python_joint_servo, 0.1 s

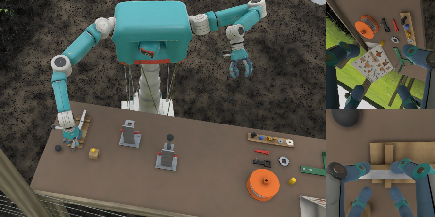R joints 66 59 -71 58 91 -78 -109, 558 -455 878, 0 0 -100, -51 86 0, 39, tips 0 -26 123, 26 0 123, 0 26 123, -26 0 123. L joints 105 114 -80 136 80 -74 63, 404 431 1192, 69 19 -70, -68 -17 -71, 74, tips 0 44 123, 43 0 123, 0 -43 123, -43 0 123. Torso joints 462. Base. Camera 1443 -139 2458, -55 10 -83, 9 99 5
right.servo_j([1.158, 1.027, -1.248, 1.015, 1.582, -1.356, -1.899])
right.gripper.move(0.039)
right.move_thumb(0.000, -0.026, 0.123)
right.move_index(0.026, 0.000, 0.123)
right.move_middle(0.000, 0.026, 0.123)
right.move_ring(-0.026, 0.000, 0.123)
left.servo_j([1.832, 1.988, -1.389, 2.372, 1.392, -1.284, 1.097])
left.gripper.move(0.074)
left.move_thumb(0.000, 0.044, 0.123)
left.move_index(0.043, 0.000, 0.123)
left.move_middle(0.000, -0.043, 0.123)
left.move_ring(-0.043, 0.000, 0.123)
torso.move(0.462)
base.move(0.000, 0.000, 0.000)

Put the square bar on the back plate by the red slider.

right.servo_j([1.134, 0.993, -1.250, 0.976, 1.566, -1.326, -1.916])
right.gripper.move(0.038)
right.move_thumb(0.000, -0.025, 0.123)
right.move_index(0.025, 0.000, 0.123)
right.move_middle(0.000, 0.025, 0.123)
right.move_ring(-0.025, 0.000, 0.123)
left.move_index(0.044, 0.000, 0.123)
left.move_middle(0.000, -0.044, 0.123)
